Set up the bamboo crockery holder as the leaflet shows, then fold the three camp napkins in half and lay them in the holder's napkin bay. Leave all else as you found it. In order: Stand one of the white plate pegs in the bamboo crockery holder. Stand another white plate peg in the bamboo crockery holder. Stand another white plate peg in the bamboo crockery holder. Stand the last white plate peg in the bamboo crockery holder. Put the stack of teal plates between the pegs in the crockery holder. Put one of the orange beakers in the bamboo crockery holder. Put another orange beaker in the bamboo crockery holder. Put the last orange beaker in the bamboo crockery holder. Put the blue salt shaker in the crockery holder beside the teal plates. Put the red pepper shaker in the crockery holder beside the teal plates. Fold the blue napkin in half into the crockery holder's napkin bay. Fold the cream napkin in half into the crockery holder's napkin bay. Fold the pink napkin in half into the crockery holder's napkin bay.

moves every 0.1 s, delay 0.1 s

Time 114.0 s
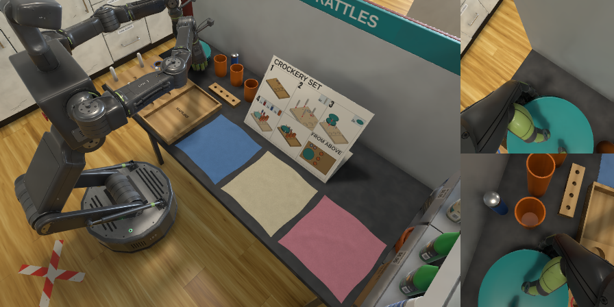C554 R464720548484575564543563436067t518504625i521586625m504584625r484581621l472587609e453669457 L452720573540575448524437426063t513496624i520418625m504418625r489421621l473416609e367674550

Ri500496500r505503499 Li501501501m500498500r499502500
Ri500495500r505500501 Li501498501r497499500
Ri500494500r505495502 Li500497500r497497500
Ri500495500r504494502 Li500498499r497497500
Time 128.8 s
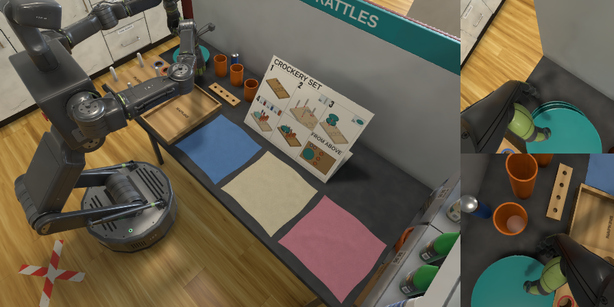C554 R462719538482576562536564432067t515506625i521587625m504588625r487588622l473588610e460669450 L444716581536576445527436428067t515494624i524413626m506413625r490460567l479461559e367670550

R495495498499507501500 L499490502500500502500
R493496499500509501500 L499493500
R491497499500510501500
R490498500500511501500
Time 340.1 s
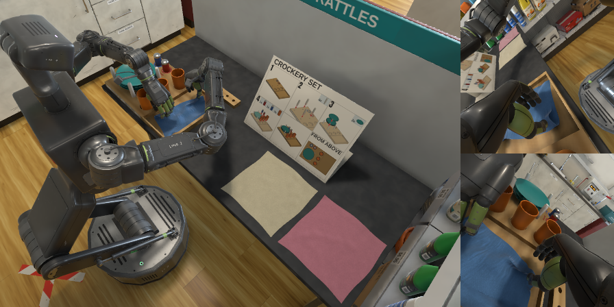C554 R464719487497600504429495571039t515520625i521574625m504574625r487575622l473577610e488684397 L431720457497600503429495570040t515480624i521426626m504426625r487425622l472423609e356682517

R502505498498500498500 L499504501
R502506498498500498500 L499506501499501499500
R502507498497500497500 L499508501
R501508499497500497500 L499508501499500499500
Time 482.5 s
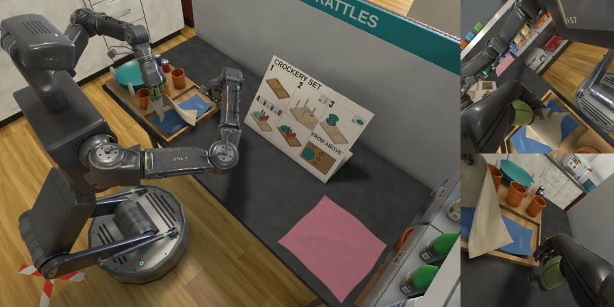C554 R488712468500600500451500587032t515523624i521570625m504570626r487570622l473573609e498681375 L431694455500600500451500587000t514461626i525448626m506448627r490457556l478458551e359658518

L498492501
hold
hold
hold
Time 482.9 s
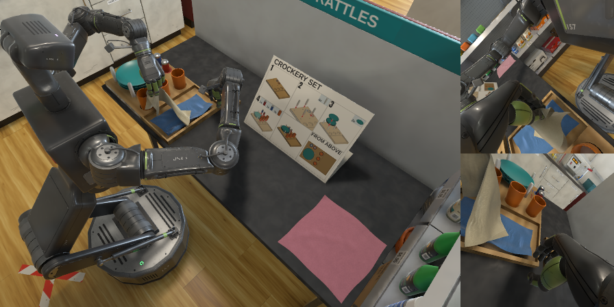C554 R488712468500600500451500587032t515523624i521570625m504570626r487570622l473573609e498681375 L430691456500600500452500588000t514461626i525448626m506448627r490457556l478458551e359657518

hold
hold
hold
hold
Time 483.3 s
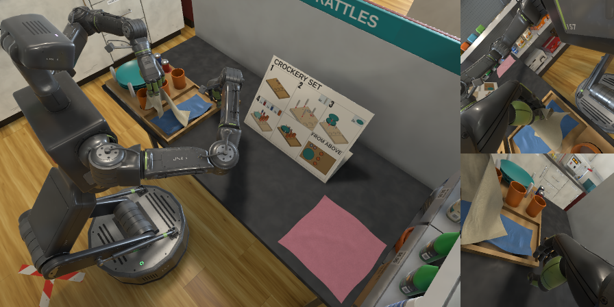C554 R488712468500600500451500587032t515523624i521570625m504570626r487570622l473573609e498681375 L430691456500600500452500587000t514461626i525448626m506448627r490457556l478458551e359657518

hold
hold
hold
hold
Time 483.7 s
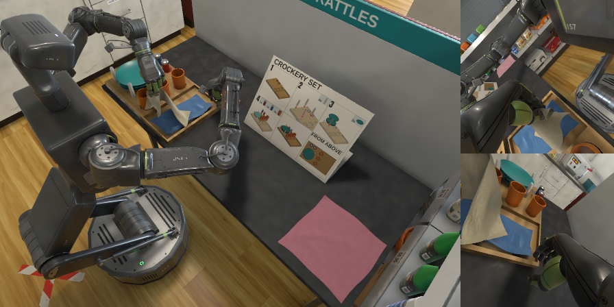C554 R488712468500600500451500587032t515523624i521570625m504570626r487570622l473573609e498681375 L430691456500600500452500587000t514461626i525448626m506448627r490457556l478458551e359657518

hold
hold
hold
L500497499499499501500
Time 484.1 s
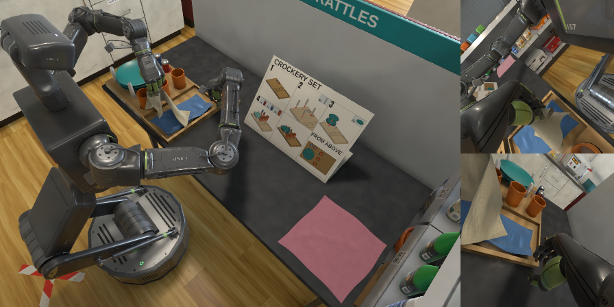C554 R488712468500600500451500587032t515523624i521570625m504570626r487570622l473573609e498681375 L430691456500600500452500587000t514461626i525448626m506448627r490457556l478458551e359657518

L501495499498497502500
L502492499497496504500
L502490499496496506500
L502488498495495508500e505493499
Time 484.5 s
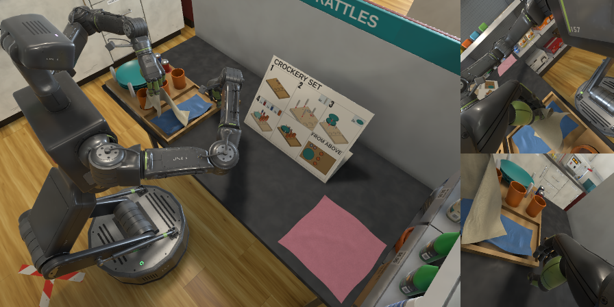C554 R488712468500600500451500587032t515523624i521570625m504570626r487570622l473573609e498681375 L431689456495600496448501585000t514461626i525448626m506448627r490457556l478458551e360656518

L503486498494493509500
L504485498494492509500
L504485498494493509500
L503486498494493509500
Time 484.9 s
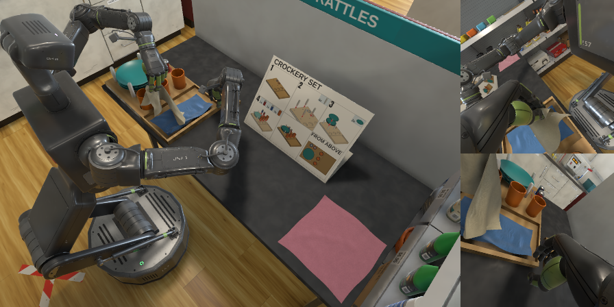C554 R488712468500600500451500587032t515523624i521570625m504570626r487570622l473573609e498681375 L432683455483598486439501579000t514461626i525448626m506448627r490457556l478458551e363653517

L503486498493493509500
L503486497493493509500
L503487498492493509500
L504487498492493508500
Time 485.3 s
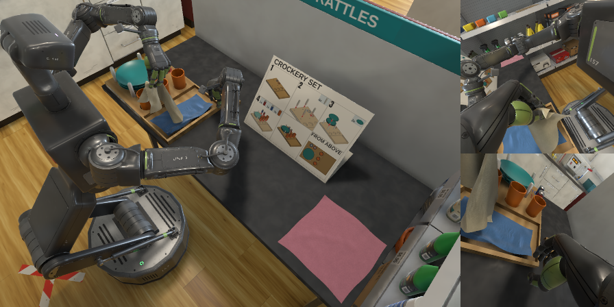C554 R488712468500600500451500587032t515523624i521570625m504570626r487570622l473573609e498681375 L433678454473592474431500573000t514461626i525448626m506448627r490457556l478458551e365653516

L504488498491493508500
L504488497491494508500
L503489497491494508500e503499499
L503489497491493507500
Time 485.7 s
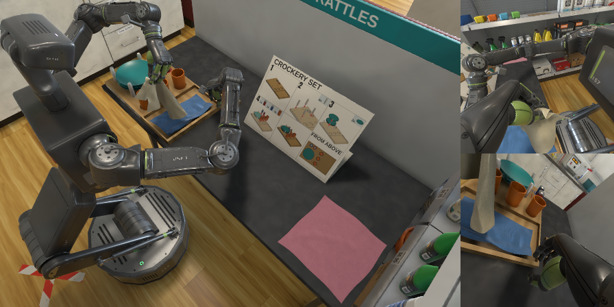C554 R488712468500600500451500587032t515523624i521570625m504570626r487570622l473573609e498681375 L435672453465584459425501566000t514461626i525448626m506448627r490457556l478458551e367653516

L504489498492493507500
L503490498493494507500
L502492498494496506500
L501493498495497504500
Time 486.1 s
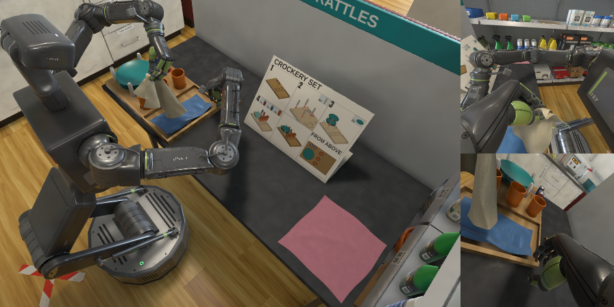C554 R488712468500600500451500587032t515523624i521570625m504570626r487570622l473573609e498681375 L436668451461575446419500558000t514461626i525448626m506448627r490457556l478458551e367653516

L501495498496497503500
hold
hold
hold
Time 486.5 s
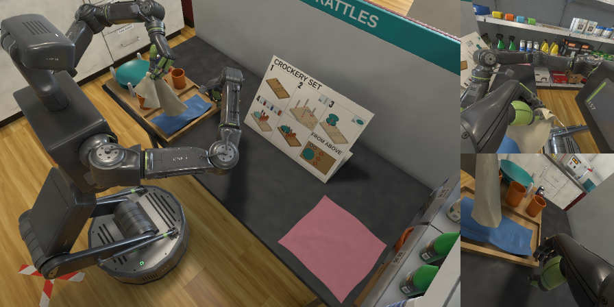C554 R488712468500600500451500587032t515523624i521570625m504570626r487570622l473573609e498681375 L437666451461571441417500555000t514461626i525448626m506448627r490457556l478458551e367654516

hold
hold
hold
hold
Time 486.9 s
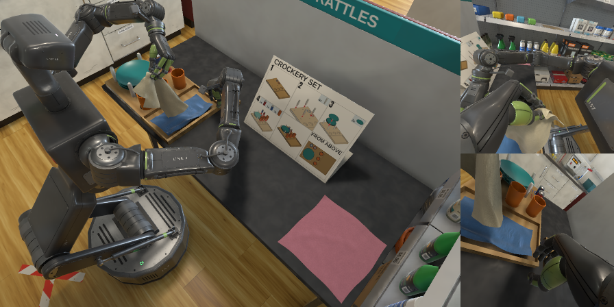C554 R488712468500600500451500587032t515523624i521570625m504570626r487570622l473573609e498681375 L437666451461571441417500555000t514461626i525448626m506448627r490457556l478458551e367654516

hold
hold
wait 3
Rt500498501i500503501m500501500
Rt500490502i501510502m500508501r501492496l500497500
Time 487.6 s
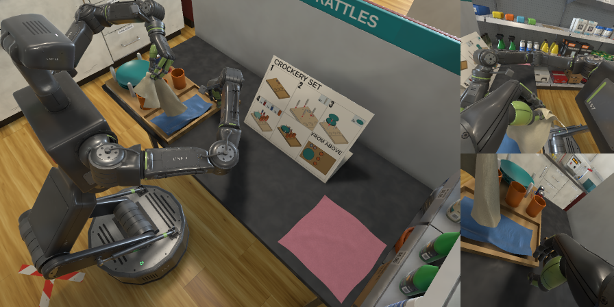C554 R488712468500600500451500587033t515523624i521571625m504570626r487570622l473573609e498681375 L437666451461571441417500555000t514461626i525448626m506448627r490457556l478458551e367654516

Rt500480502i502523502m501519502r501477482l503483494
Rt500471499i502527499m502525501r502470461l507469477
Rt501477498i502524497m502527499r502479453l506471460
Rt500483497i501514497m501519498r501494467l503486461
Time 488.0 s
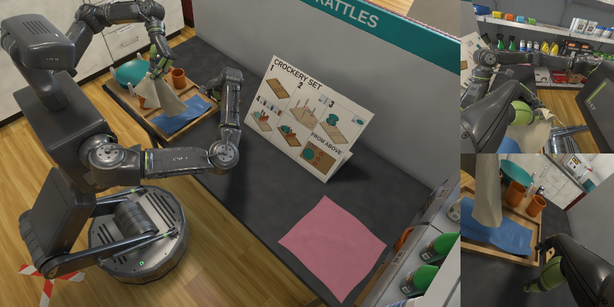C554 R488712468500600500451500587087t515496625i523599626m506596627r490540584l479542586e498681375 L437666451461571441417500555000t514461626i525448626m506448627r490457556l478458551e367654516

Rt500492498r501500486l501496477
hold
Rt500501500i500498500m500500499r500500496l500500495
R498498499500501501500t500511502i500487501m500488500
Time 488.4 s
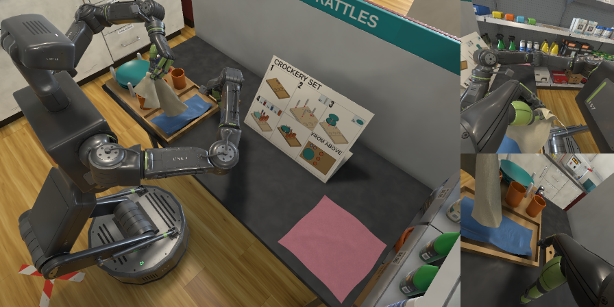C554 R488712468500600500451500587096t515488623i524604625m506606626r490540569l479538563e498681375 L437666451461571441417500555000t514461626i525448626m506448627r490457556l478458551e367654516

R497497498500502503500t500513501l500501497
R495496497500503506500t500514500m500488500
R493495496499504509500t500510500i500493499m500490500
R491494495499505512500t500504501i500499500m500496500
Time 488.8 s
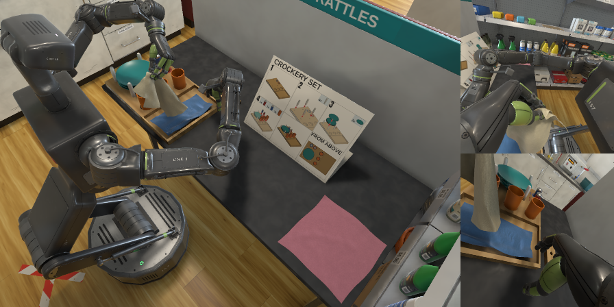C554 R486711467491600499455497589072t515504624i524591626m506591625r490540566l479539560e498682374 L437666451461571441417500555000t514461626i525448626m506448627r490457556l478458551e367654516

R489493494499507514500t500503500i500496500m500496500
R488492493499507515500t500507500i500499500
R487492493499507516500t500513499i500495500m500495499r500500497l500500498
R487492493499508516500t500499500i500501500m500499500r501500500l500499500
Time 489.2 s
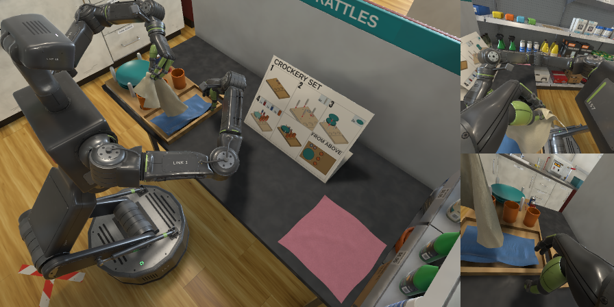C554 R480708464470595500466490593060t515512625i524587626m506587625r490540565l479539559e498684370 L437666451461571441417500555000t514461626i525448626m506448627r490457556l478458551e367654516

R487493494499508516500i500499500r500500501l500500501
R487493494499507516500l500500501
R487493493498507516500i500499500
R487493493498507516500
